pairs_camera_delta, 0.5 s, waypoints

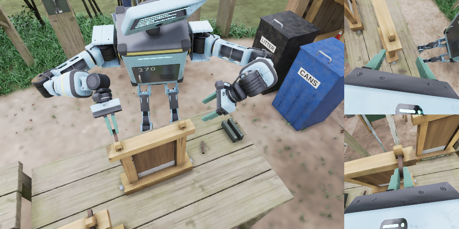R -231 67 848, 31 95 -4, -93 30 -23, 11. L 132 -20 845, -67 40 63, 12 -77 62, 82. Base. Camera 1071, -1 -63 -78

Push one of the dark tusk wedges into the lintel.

R: position x=+12 y=+24 z=-17 grip=-9 | L: position x=+0 y=+0 z=+0
